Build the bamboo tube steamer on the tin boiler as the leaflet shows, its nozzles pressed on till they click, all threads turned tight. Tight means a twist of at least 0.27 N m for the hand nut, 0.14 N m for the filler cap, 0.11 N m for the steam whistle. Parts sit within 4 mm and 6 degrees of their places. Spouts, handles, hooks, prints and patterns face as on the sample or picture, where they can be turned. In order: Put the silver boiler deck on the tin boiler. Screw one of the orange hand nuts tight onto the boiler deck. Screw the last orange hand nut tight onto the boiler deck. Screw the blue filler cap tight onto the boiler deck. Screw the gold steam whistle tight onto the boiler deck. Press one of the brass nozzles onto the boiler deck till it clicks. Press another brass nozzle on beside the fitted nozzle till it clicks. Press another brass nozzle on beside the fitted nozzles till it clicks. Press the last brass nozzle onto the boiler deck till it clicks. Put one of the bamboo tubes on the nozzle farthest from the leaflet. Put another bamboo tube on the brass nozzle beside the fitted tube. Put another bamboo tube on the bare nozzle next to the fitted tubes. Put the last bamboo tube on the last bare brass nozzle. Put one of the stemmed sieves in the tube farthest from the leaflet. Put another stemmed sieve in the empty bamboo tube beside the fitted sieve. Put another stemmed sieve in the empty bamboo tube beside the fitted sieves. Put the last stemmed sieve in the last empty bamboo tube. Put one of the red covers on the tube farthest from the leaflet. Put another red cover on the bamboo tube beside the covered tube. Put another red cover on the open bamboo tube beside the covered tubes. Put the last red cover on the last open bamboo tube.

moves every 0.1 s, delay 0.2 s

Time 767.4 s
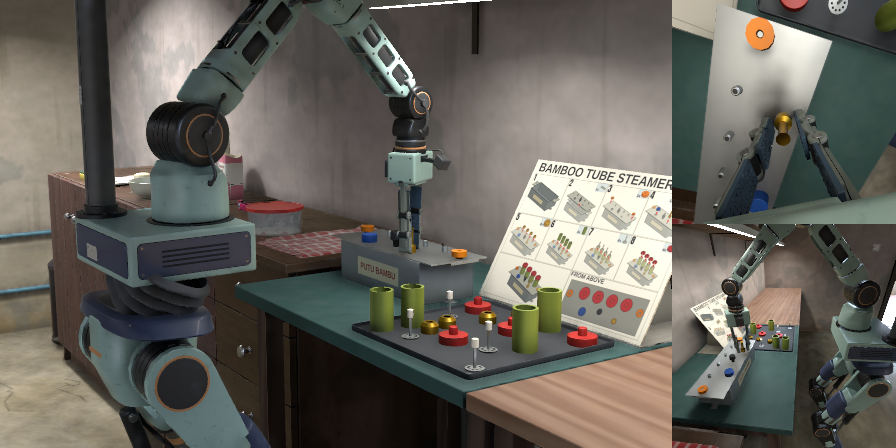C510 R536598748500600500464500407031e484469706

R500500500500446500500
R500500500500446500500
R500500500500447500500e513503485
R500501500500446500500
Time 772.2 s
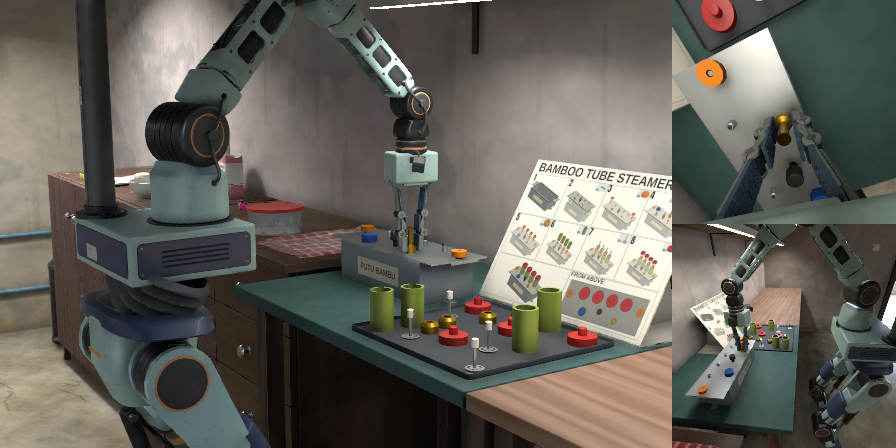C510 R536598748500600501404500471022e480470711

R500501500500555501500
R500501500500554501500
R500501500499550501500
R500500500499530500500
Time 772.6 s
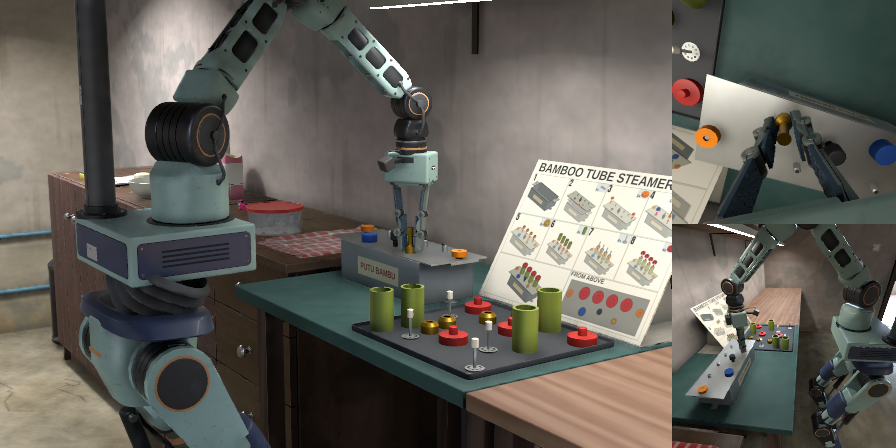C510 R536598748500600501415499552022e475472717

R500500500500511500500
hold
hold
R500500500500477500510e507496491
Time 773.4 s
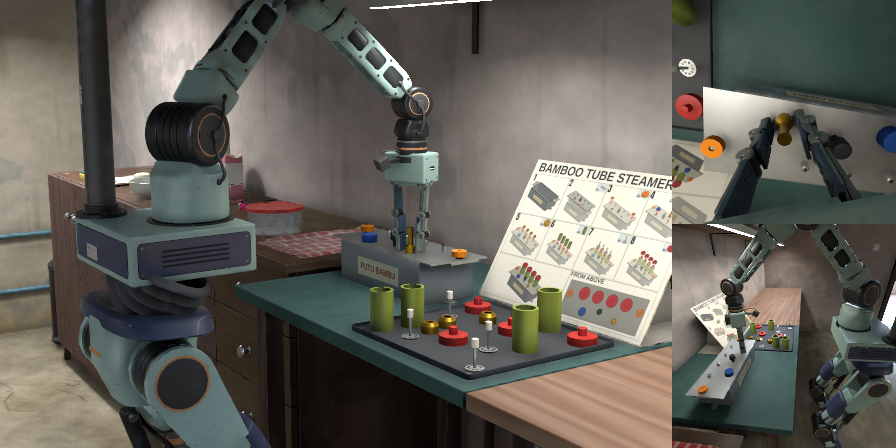C510 R536598748499600500411500546031e475472718

R500500500501445500500
R500500500501445500500
R500500500500445500500
R500500500500446499500
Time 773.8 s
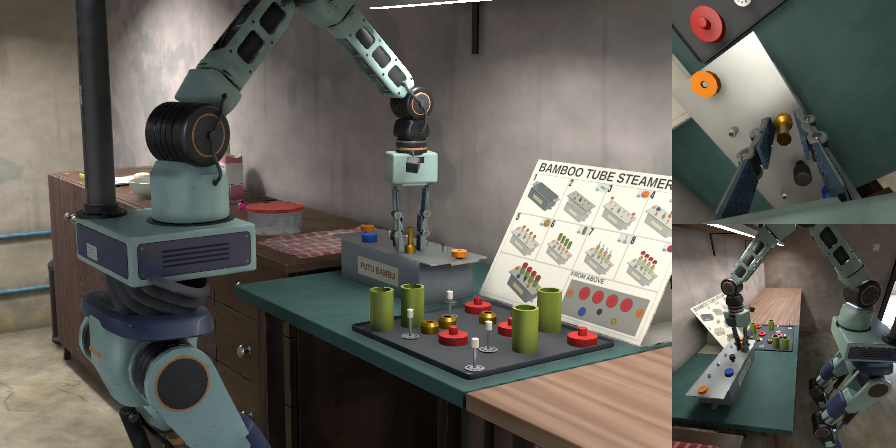C510 R536598748499600500406500465031e480470712

R500500500501447500500
R500500499501445500500
R501500499500444500500
R500500500500446500500
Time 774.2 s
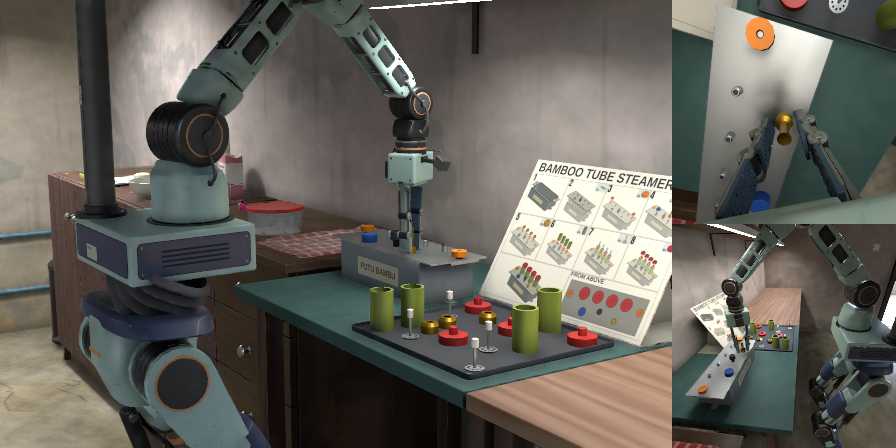C510 R536598748500600501463500407031e484470706

R500501501500446500500e514502484
R500501500500446500500
R500500500500448500500
R500500500500461500500
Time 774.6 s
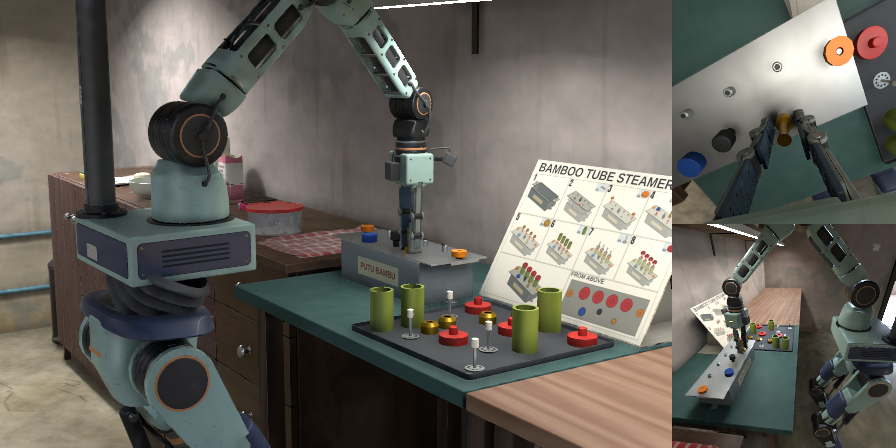C510 R536598748500600500544500410031e490470700

R500500500500475500500
R500500500500480500500
R500500500500482500500
R500500500500483500500
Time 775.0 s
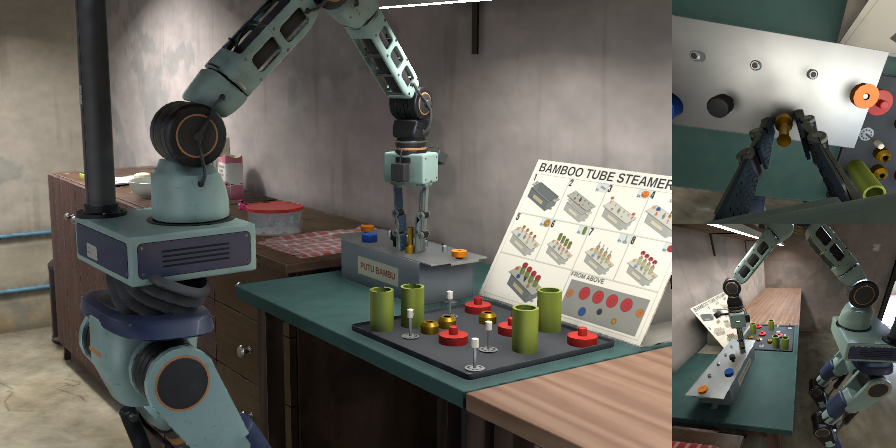C510 R536598748500600500584500446031e493471695

R500500500500480500500
R500500500500467500500
R500500500500453501500
R500500500500447501500
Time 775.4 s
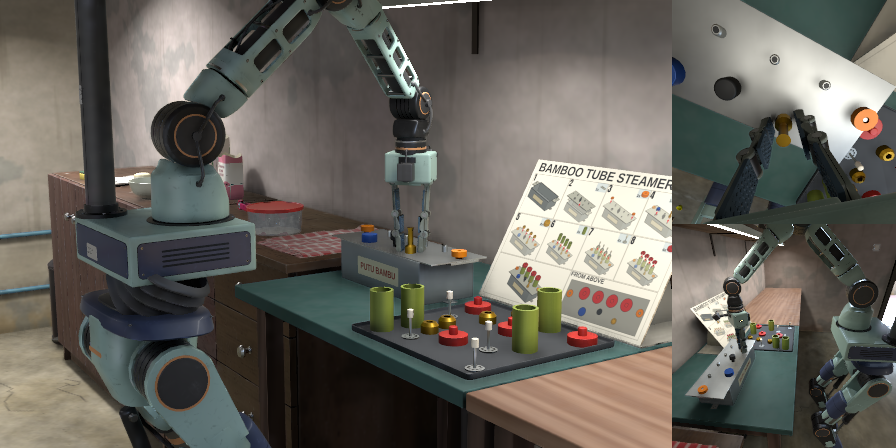C510 R536598748500600500597500475031e495471693

R500500500500446500500
R500500500500445500500
R500500500500446500500
R501500500501445500500e513510483
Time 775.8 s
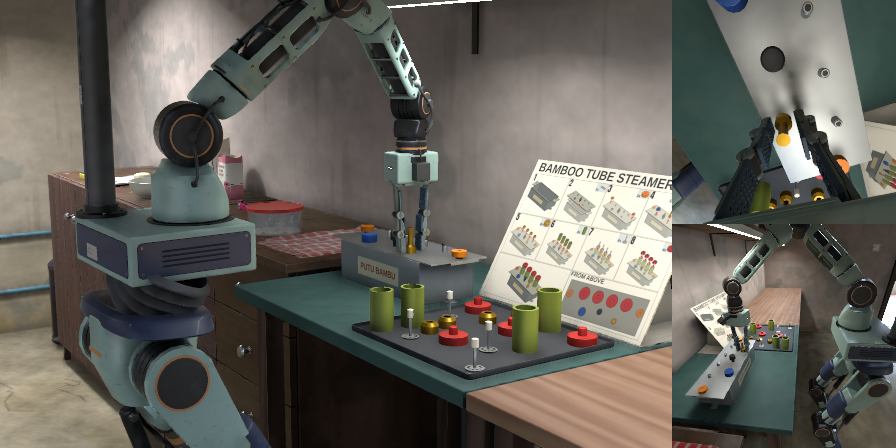C510 R536598748499600500585501553031e500474688

R500501500501445500500
R500500499500445500500
R499500500500445500500
R500500500500447500500
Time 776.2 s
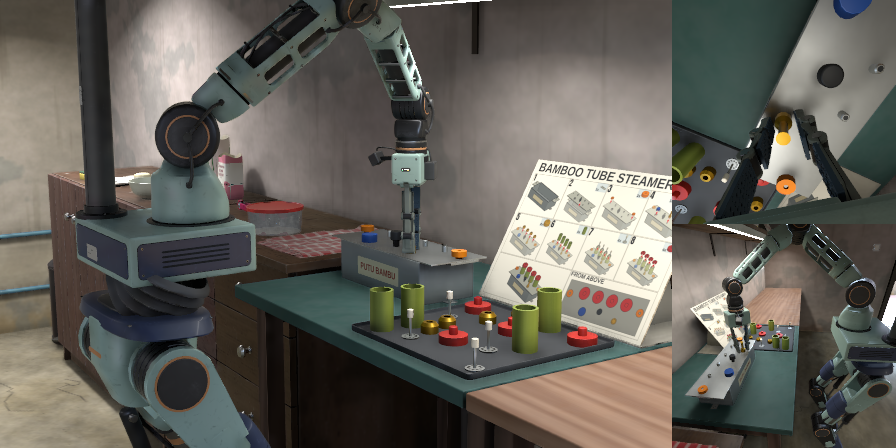C510 R536598748500600500518500598031e505478681

R500501500500446500482
R500501500500446500500
R500500500500453500500e511513488
R500500500500492500500
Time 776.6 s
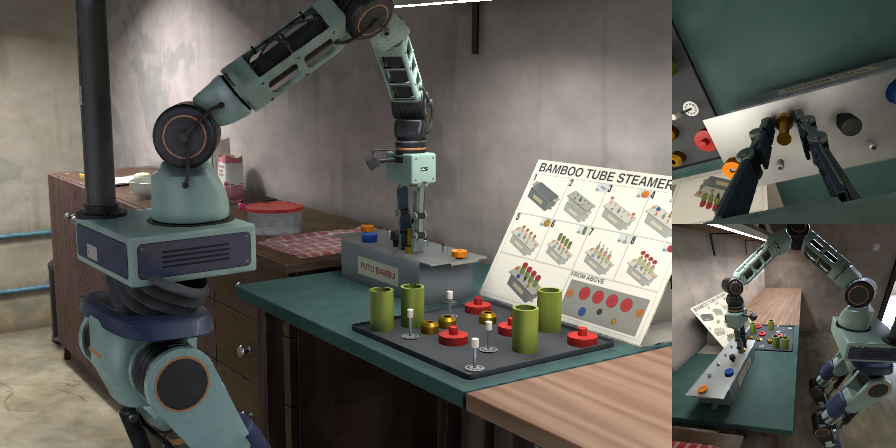C510 R536598748500600500440500580030e510482676

R500500500500530500500
R500500500500537500500
R500500500500527500500
R500500500500520500500
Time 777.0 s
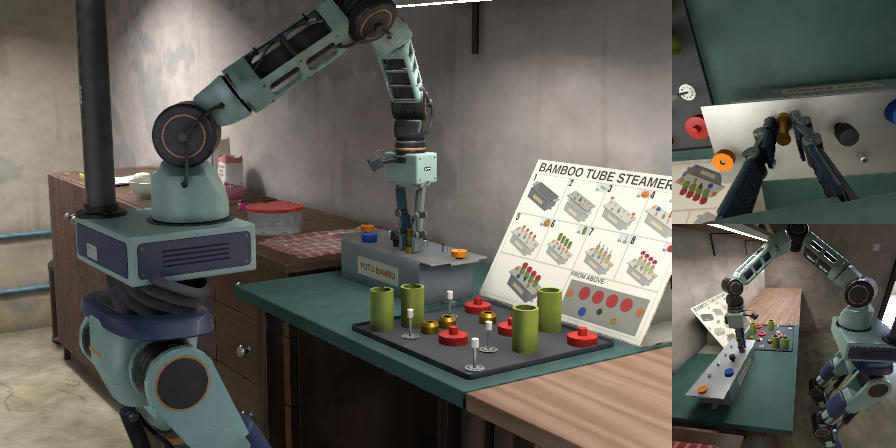C510 R536598748500600500440500580022e511484675

R500500500500518500500
R500500500500518500500
R500500500500521500500
R500500500500533500500
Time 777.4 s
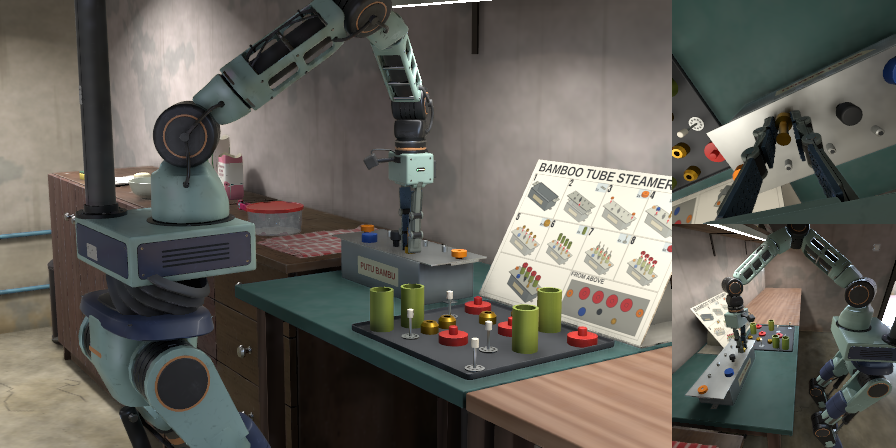C510 R536598748500600500468500595022e509481677

R500500500500547500500
R500500500500553500500
R500500501500554500500
R500500501500554500500e490493512
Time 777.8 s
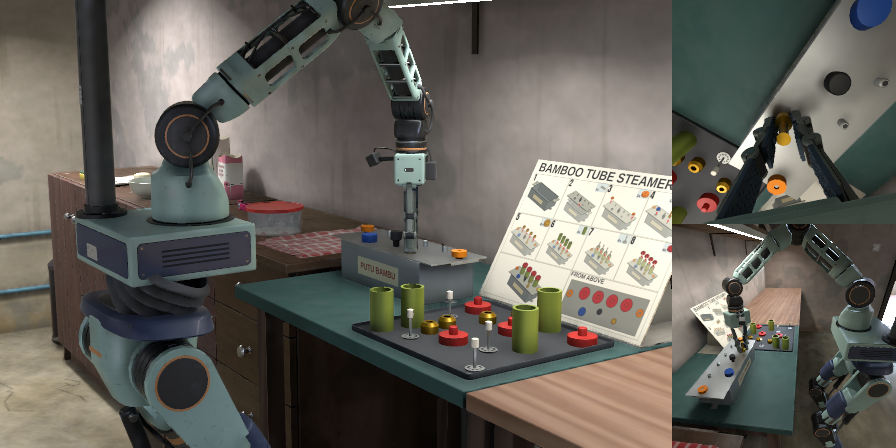C510 R536598748499600500525500597022e506478681

R500500501500555500500
R500500501500555500500
R500500501500555500500
R500500501500554500500
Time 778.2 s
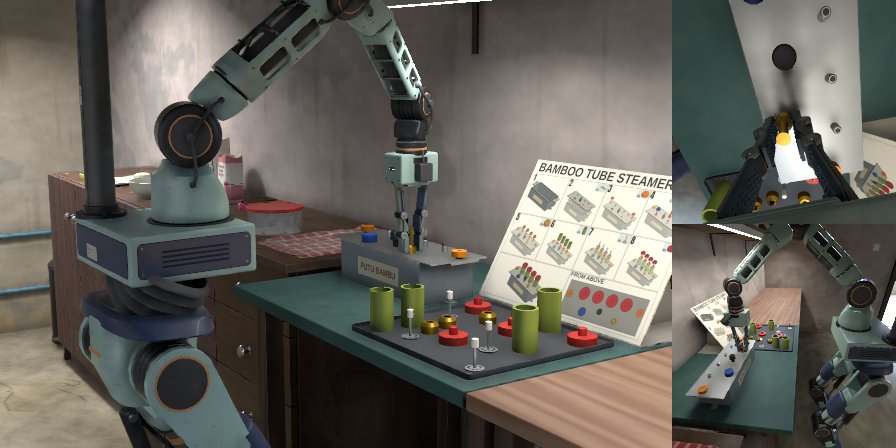C510 R536598747499600500588501547022e501475686

R500500501499555500500
R501500501499554500500
R501500501500555500500
R501500501500554500500
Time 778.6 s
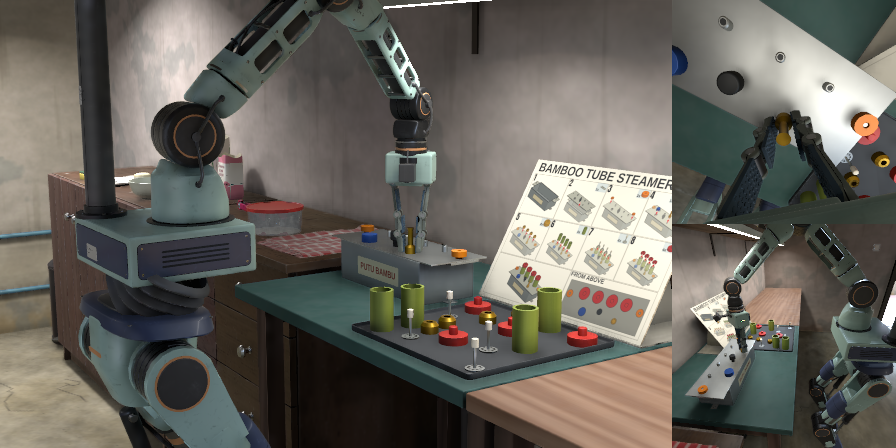C510 R536598747499600500594501466022e495472693

R501500501500554500500
R501500501500554499500
R501500501500555499500
R501500501500556500500e491499511
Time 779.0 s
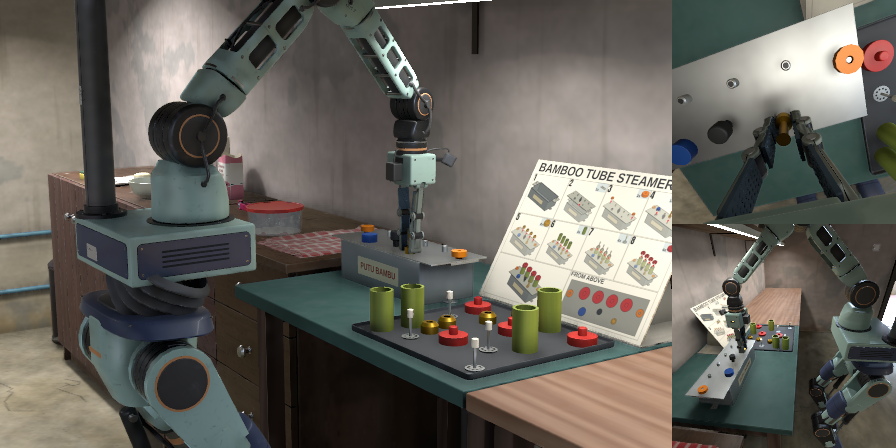C510 R536598748499600500539501408022e491470699

R501500500499555500500
R501500500499554500500
R501499500499554500500
R501499500499554500500
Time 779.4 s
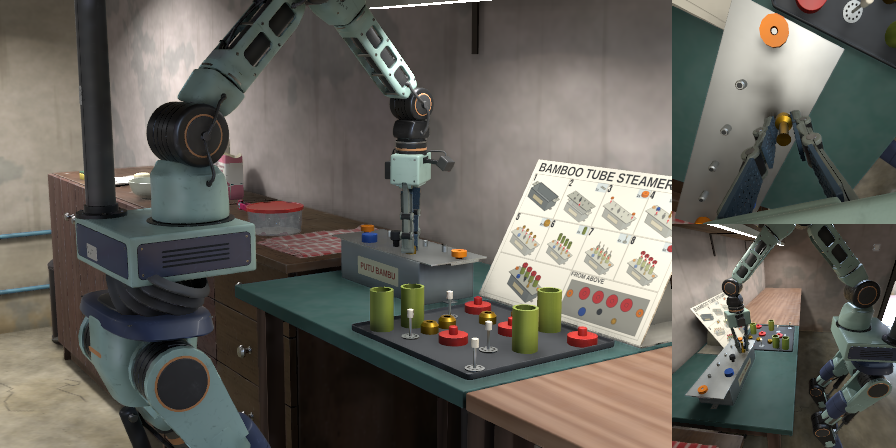C510 R536598748499600501457500410022e486470704

R501499500499554500500
R501499500499555500500
R501499500499555500500
R500500500499556500500
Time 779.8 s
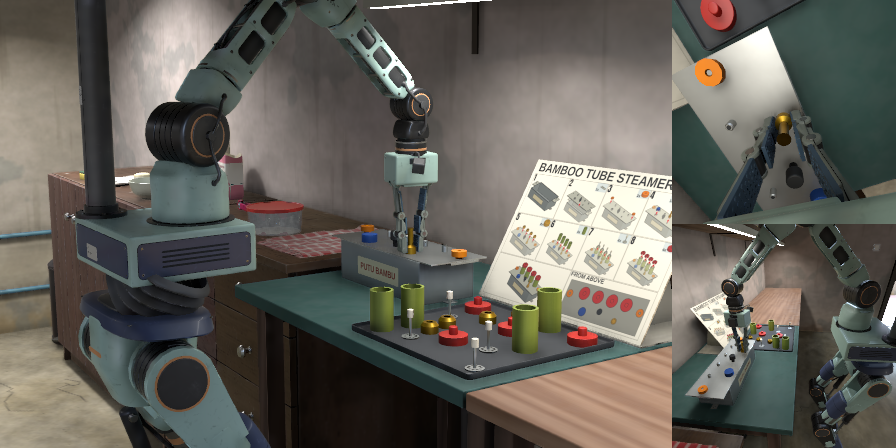C510 R536598748500600501405500470022e481470711

R500500500500554500500
R500500499500556500500
R500500499499552500500
R500500500499532500500
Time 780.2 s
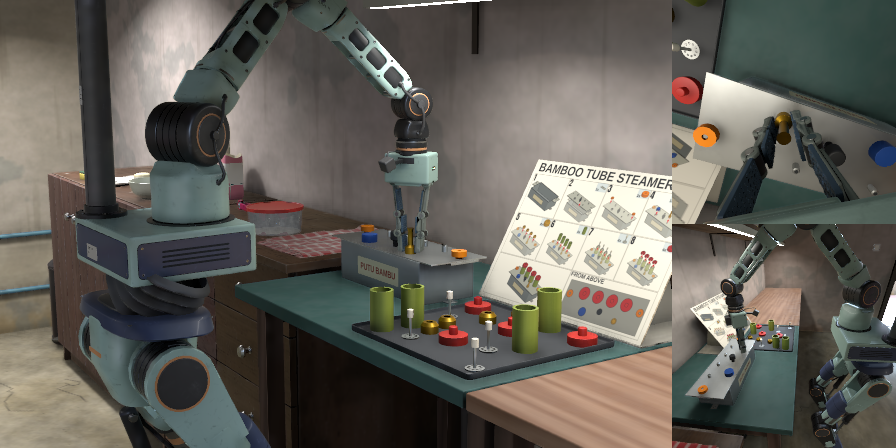C510 R536598748500600501414499551022e476472717

hold
R499500499500502500500
hold
R499500500500500500510
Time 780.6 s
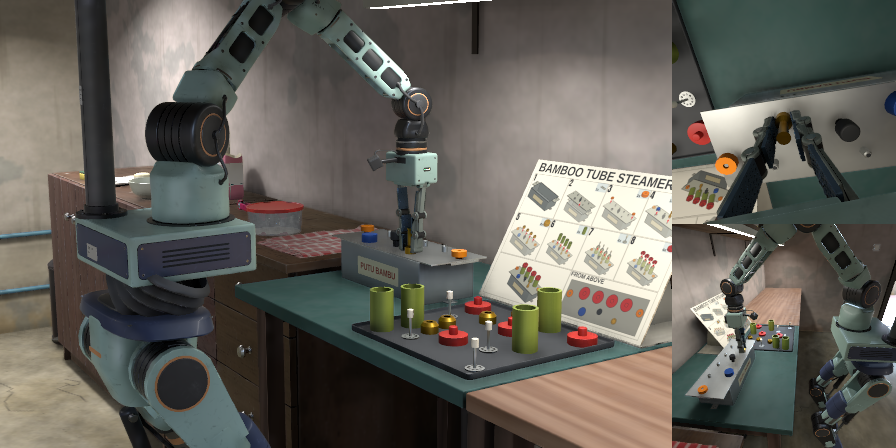C510 R536598748500600500439500579022e473473721

R499500500500500501509
hold
hold
hold
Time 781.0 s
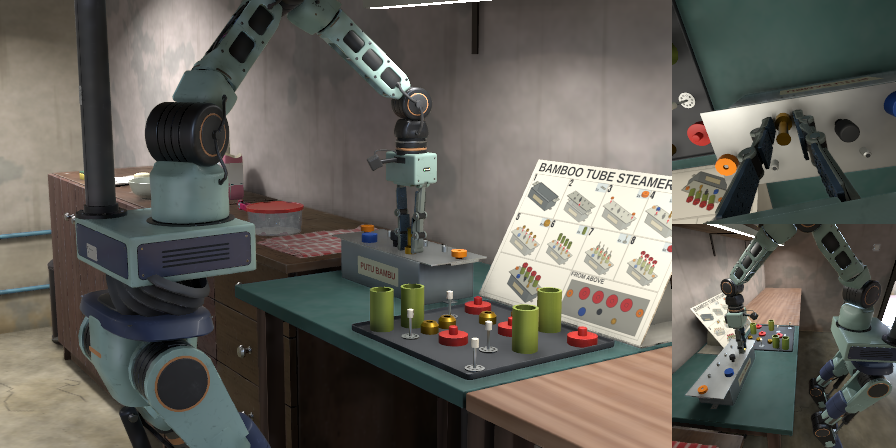C510 R536598748499600500439499580031e473473721

R501500500500496500500
R501500500500493500483
R500500500500494499500
hold
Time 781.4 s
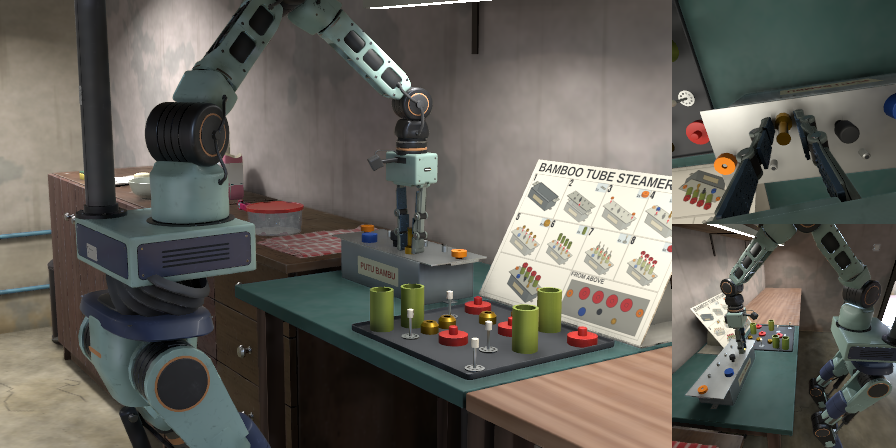C510 R536598748499600500436499577030e473473721

R500500500500500500500
R500500500500501501500
R500500500500507500500
R500500500500512500500
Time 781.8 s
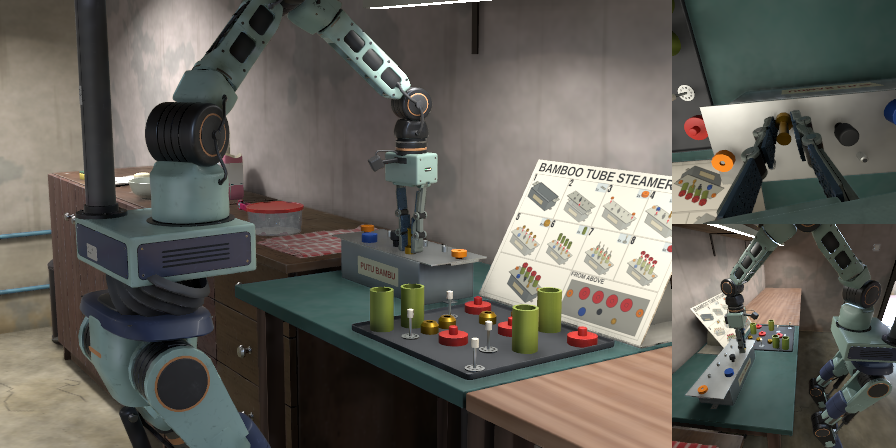C510 R536598748500600500434500575022e473473720

R500500500500509500500
R500500500500504500500
hold
hold
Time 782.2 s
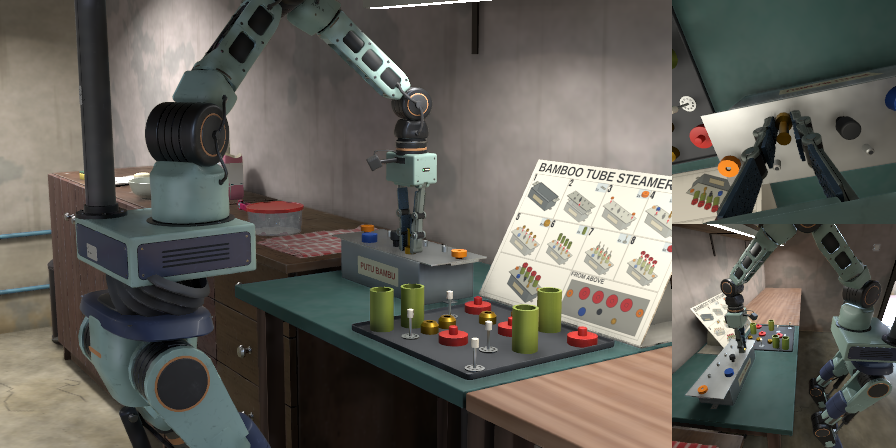C510 R536598748500600500443500582022e472473721

R500500500500500500510
R500500500500500500509
hold
hold
R500500500500496500500
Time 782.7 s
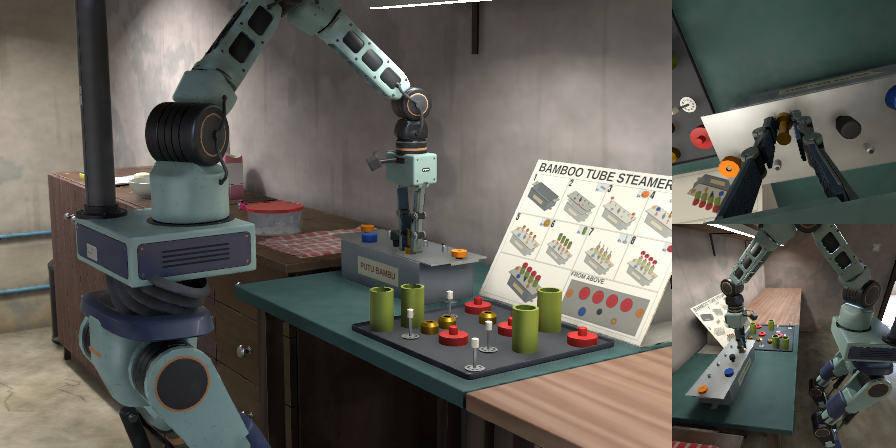C510 R536598748500600500444500583028e472473721

R500500500500489500500
R500500500500488500483
R500500500500493500500
hold
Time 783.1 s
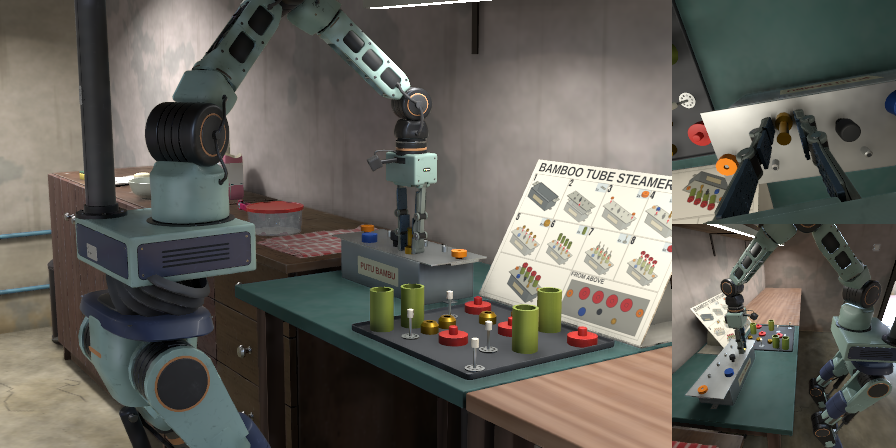C510 R536598748500600500438500578031e473473721

hold
hold
hold
R500499500500504500500
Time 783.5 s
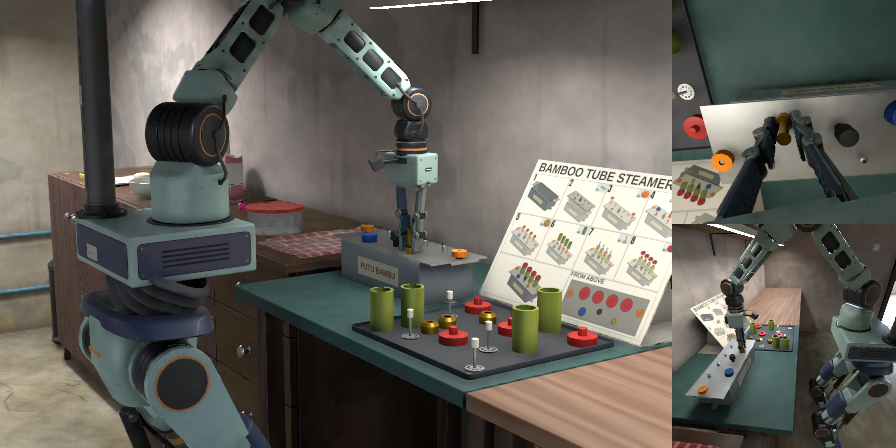C510 R536598748500600500433500574022e473473721

R500499500500511500500
R500499500500513500500
hold
hold
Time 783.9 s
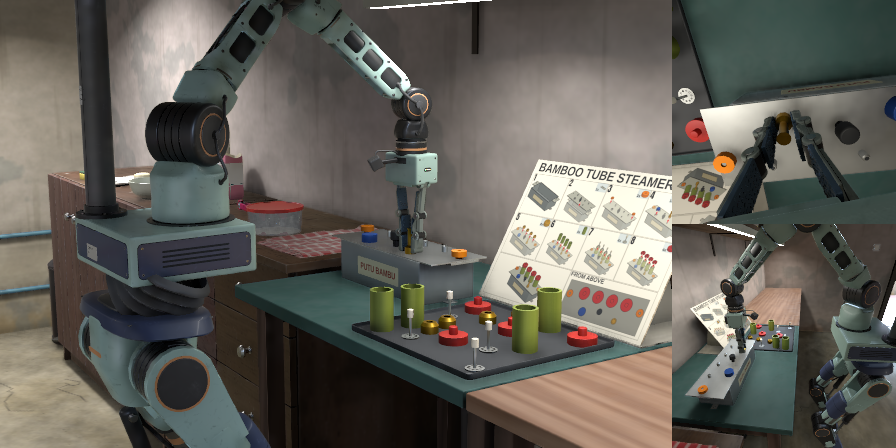C510 R536598748500600500438500579022e473473721

hold
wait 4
R500499500500481500510
R500499500500461500509
R500500500500504500500
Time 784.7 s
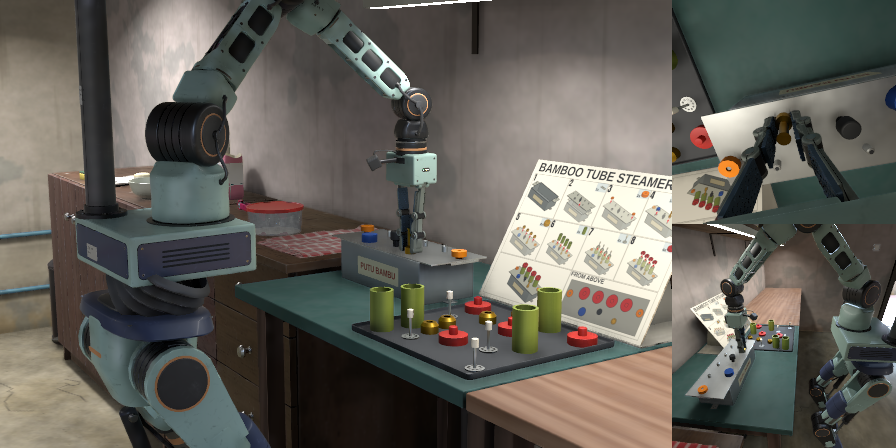C510 R536598748500600500443500582022e472474722

hold
hold
hold
hold
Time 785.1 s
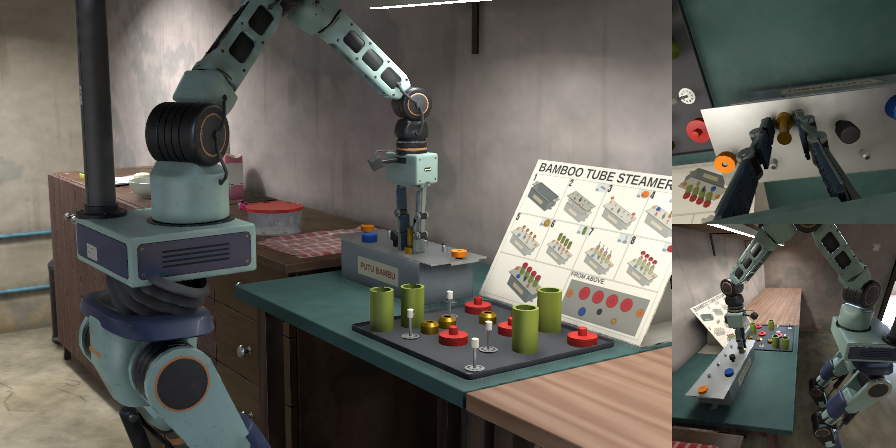C510 R536598748500600500438500578031e473473721

R500500500500499500483
hold
R500500500500500500500
hold
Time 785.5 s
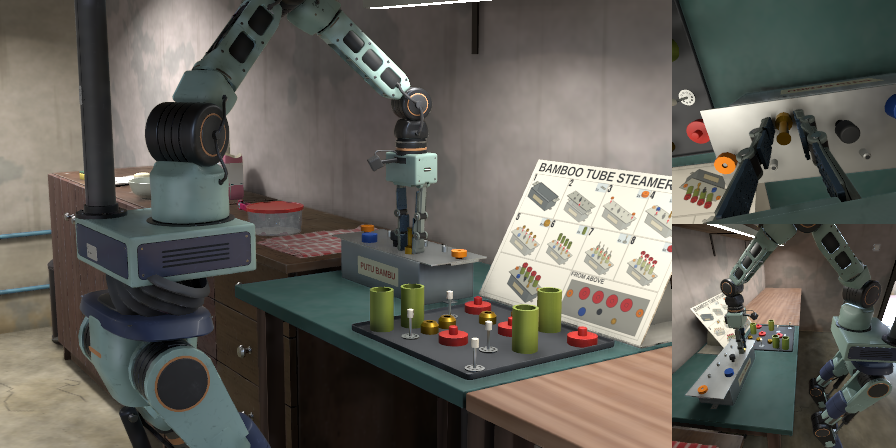C510 R536598748500600500437500578031e473473721

hold
hold
hold
hold
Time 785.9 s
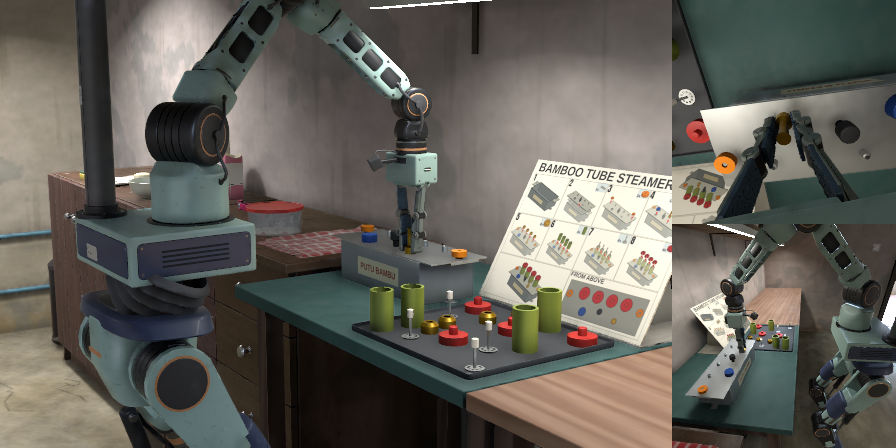C510 R536598748500600500437500578022e473473721

hold
hold
R500501500
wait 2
R500501500500483500510
R500501500500465500509
R500500499500454500500
R500499500501448500500
R501500500501446500500
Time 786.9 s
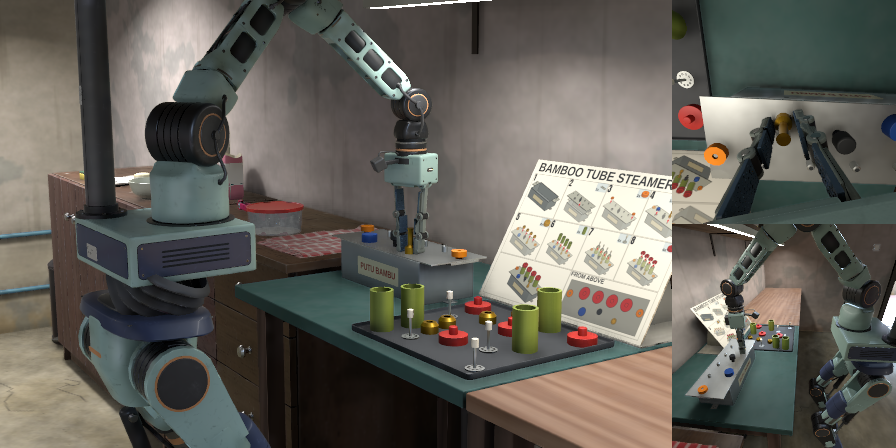C510 R536599748500600500419500559032e474473719

R501500500500445500500
R500500501500446500500
R500500501500445500500
R500500500500445500500
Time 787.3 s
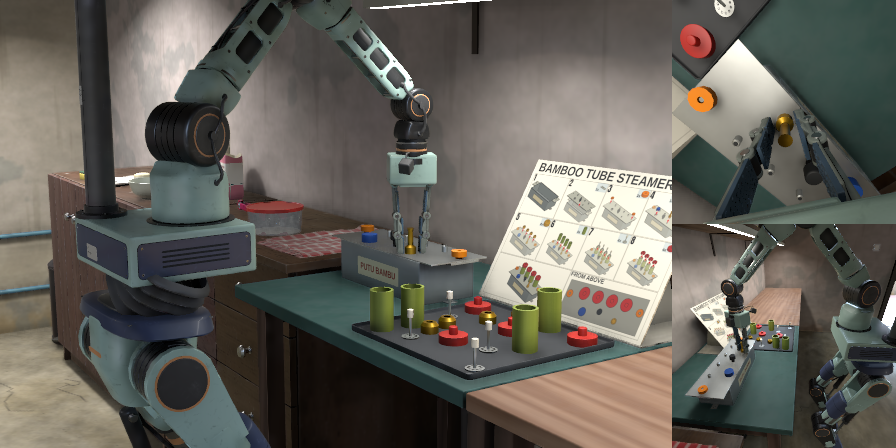C510 R536599748500600500402500482031e479471714

R500500500501445500500
R500500500501445500500
R500500499500446500483
R500500500500451500500e512501486
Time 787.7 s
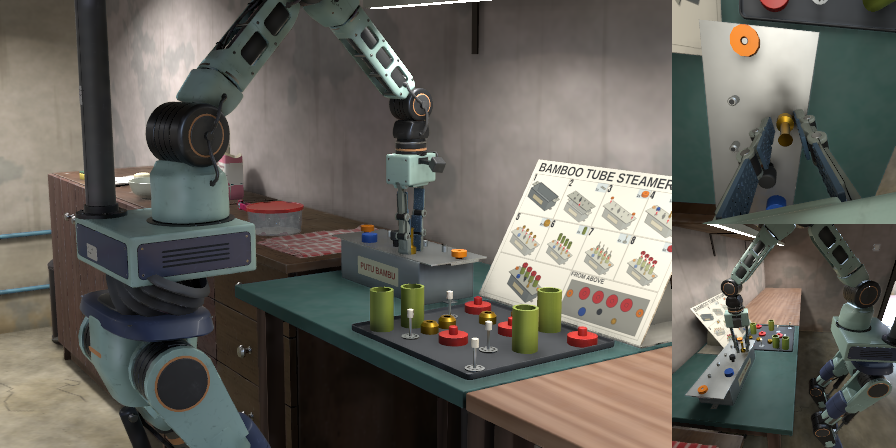C510 R536599748500600500447500415031e483470708

R500500500500463500500
R500500501500496500500
R500500500500500500500
hold
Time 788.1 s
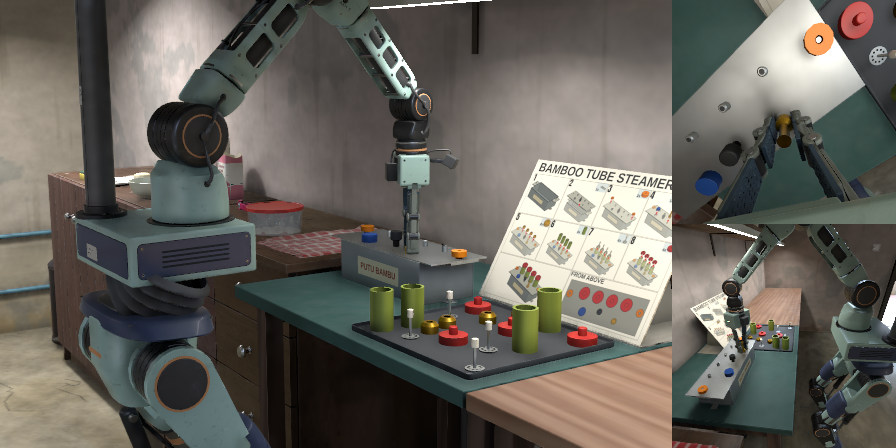C510 R536599748500600500516500401022e488470702

hold
hold
hold
R500500500500501500500
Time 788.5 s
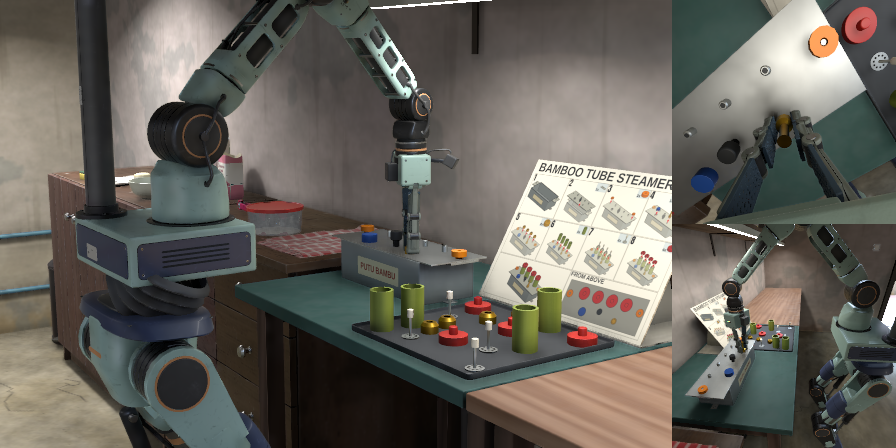C510 R536599748500600500515500401022e488470702

R500500500500506500500
R500500500500511500500
R500500501500513500500
R500500501500514500500
R500500501500514500500
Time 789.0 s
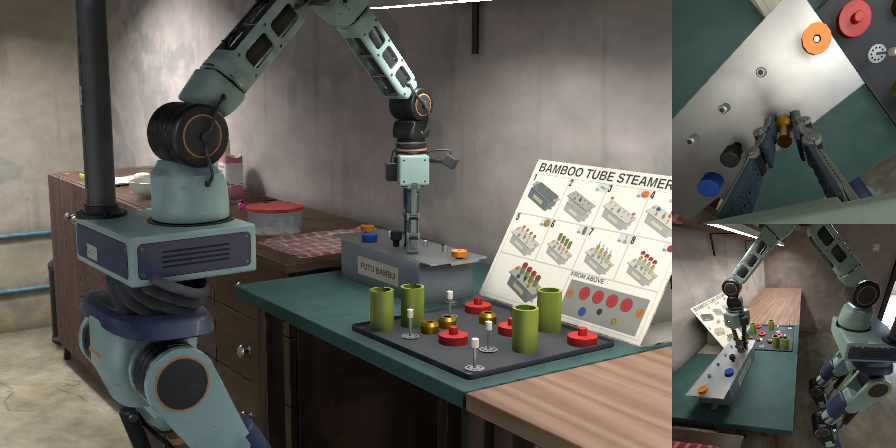C510 R536599748500600500505500400022e487470703

R500500501500514500500
R499500501500510500500
hold
hold
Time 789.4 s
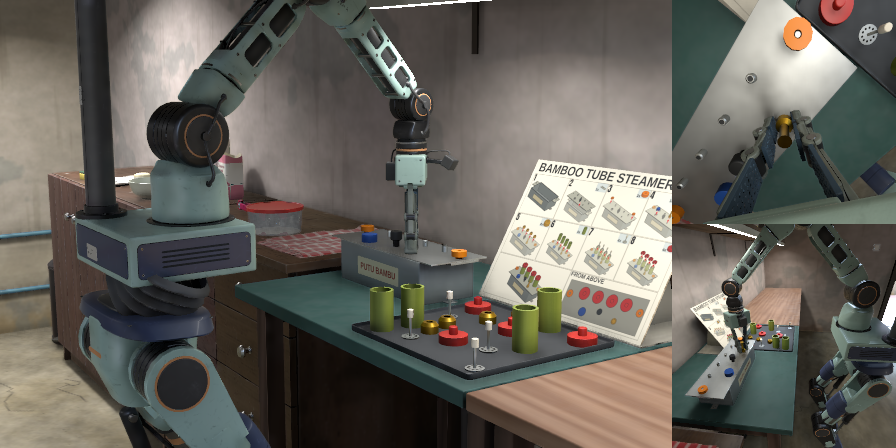C510 R537599748500600500487500401022e486470704

R500500501501500500511
hold
hold
hold
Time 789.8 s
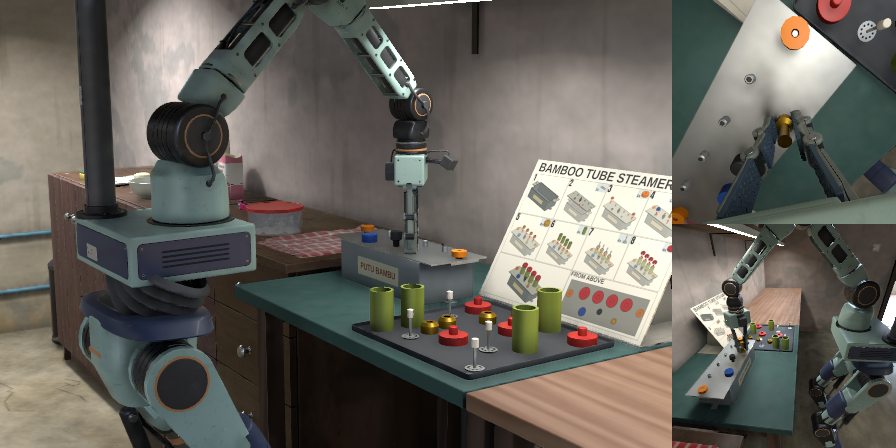C510 R536599748500600501485501401027e486470704

hold
hold
R500488500
R500475500
R500464499
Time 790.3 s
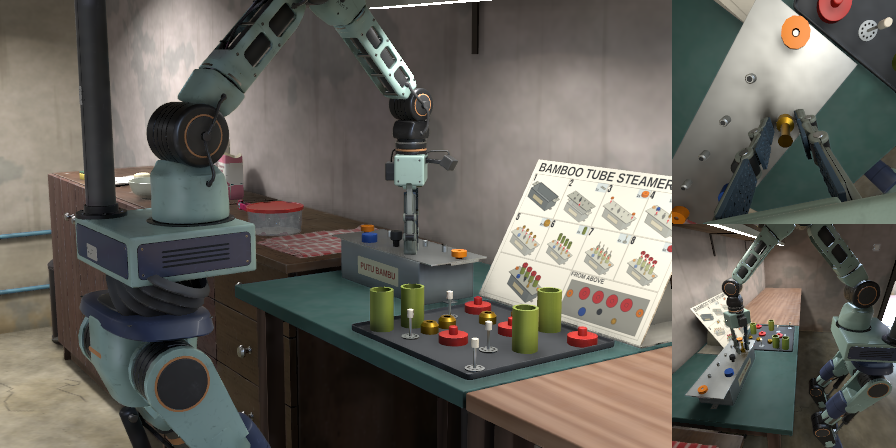C510 R536598748500600501485501401033e486470704

R501462497
R505468492
R509480484
R515496473
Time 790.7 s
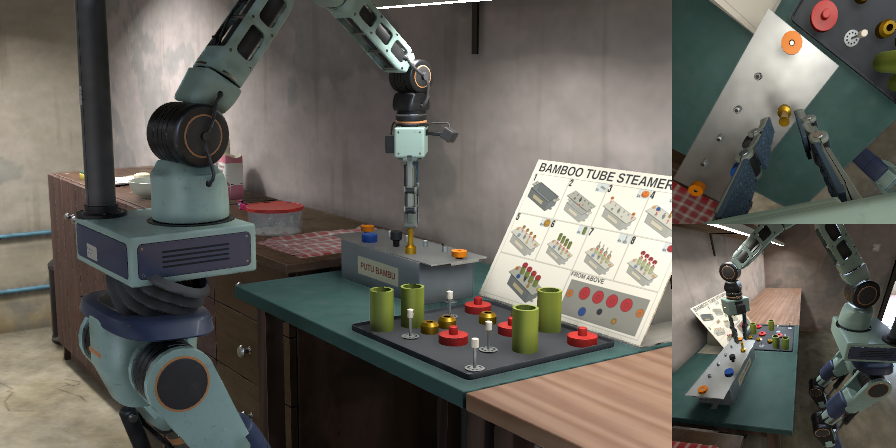C510 R537583747501600501485501401033e481464700

R520508465499500500510
R523516461
R523520460
R523523459
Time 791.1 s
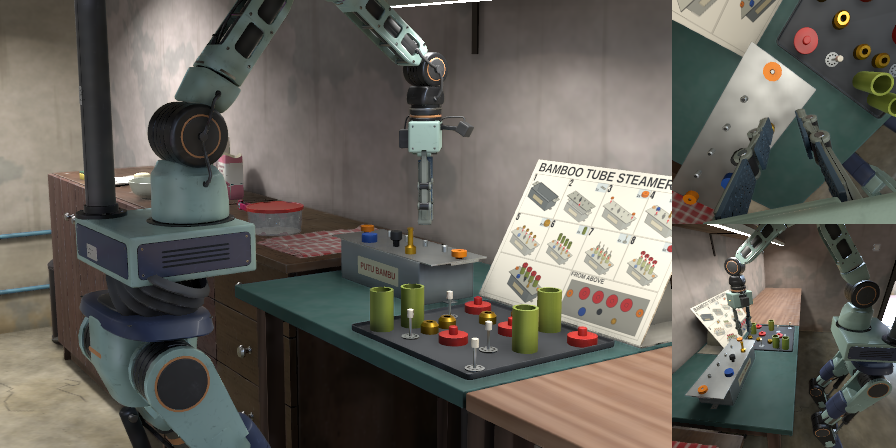C510 R544582735501600500485500401040e482462695

R524523459
R523523461
R522522460
R523522460500500500500
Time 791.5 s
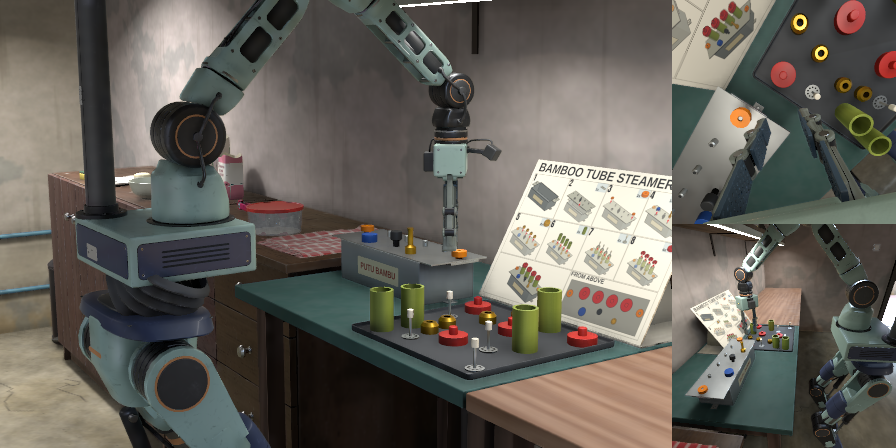C510 R555592717500600500485500401043e490466690

R522522462
R519525466
R516527473
R510523484
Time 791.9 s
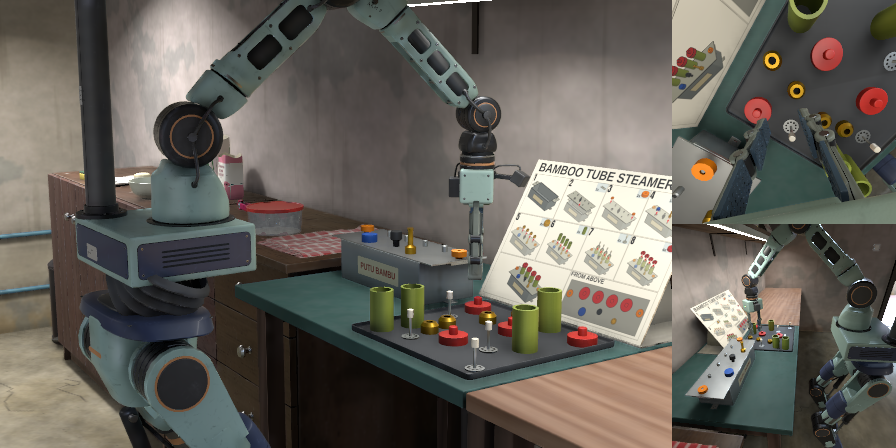C510 R565602699500600500485500401043e500472683

R505517493
R500508499
R499503500
R500500500
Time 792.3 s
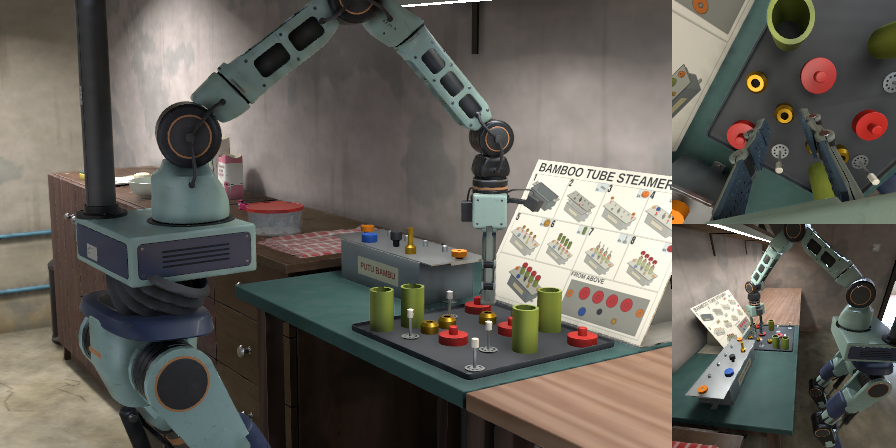C510 R568611693500600500485500401043e506479680

hold
R500501500
R500509500
R500518500
R500520500
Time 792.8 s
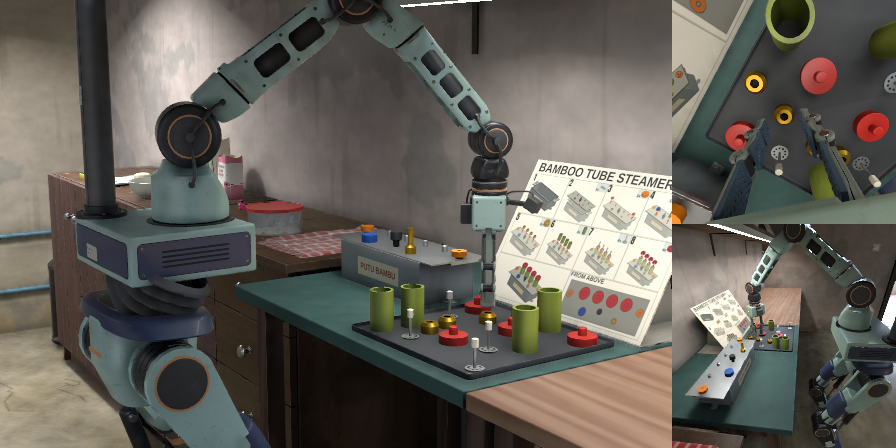C510 R568612693500600500485500401043e507479680

R500516500
R500508500
hold
R500500500
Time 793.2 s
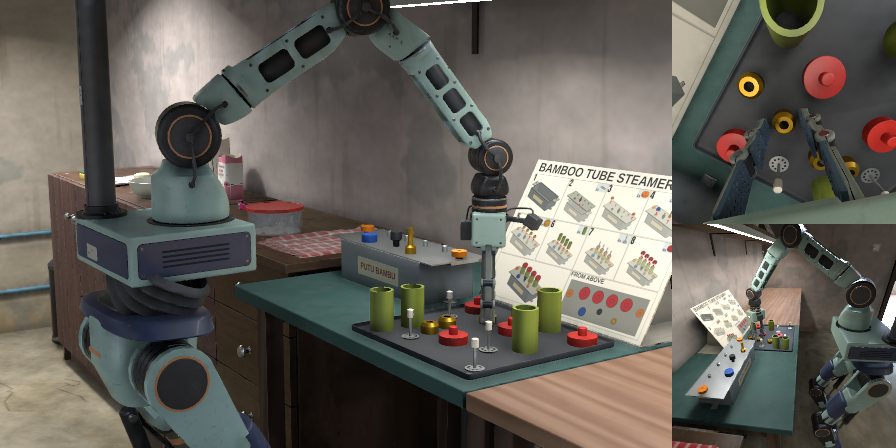C510 R568620693500600500485500401043e510484681

R500500500500500500474
hold
hold
hold
hold
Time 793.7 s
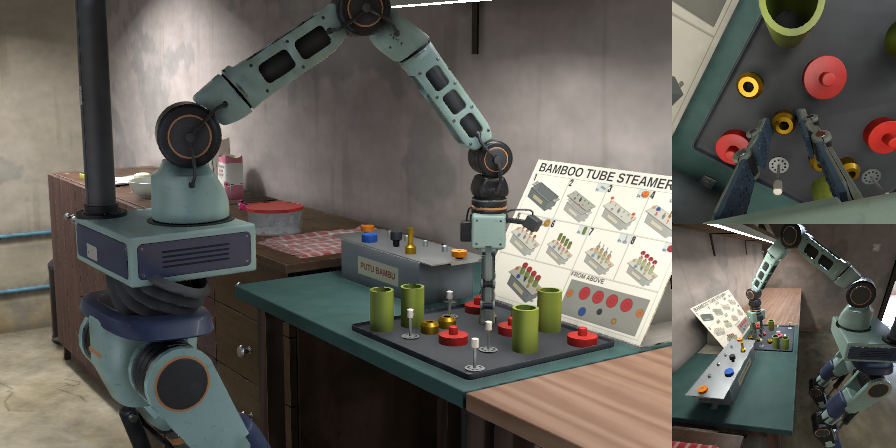C510 R568620693500600500485500401033e510484681

hold
hold
hold
R500488501
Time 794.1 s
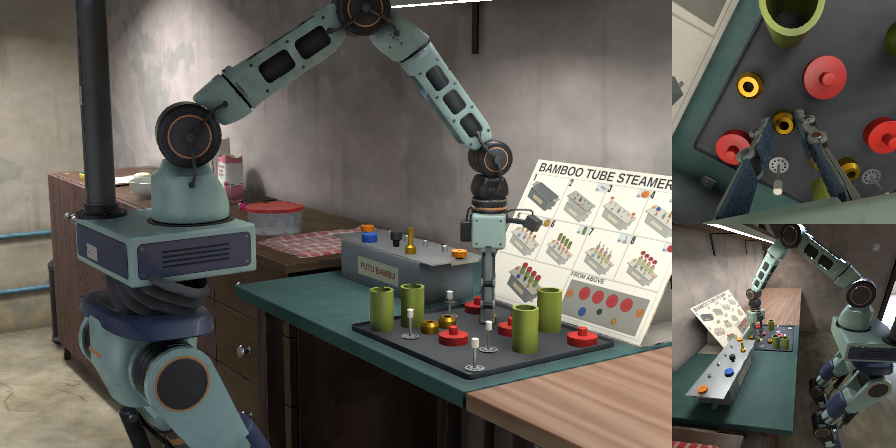C510 R568620693500600500485500401031e510484681

R500474502
R498460506e483477496
R495454512
R491453520
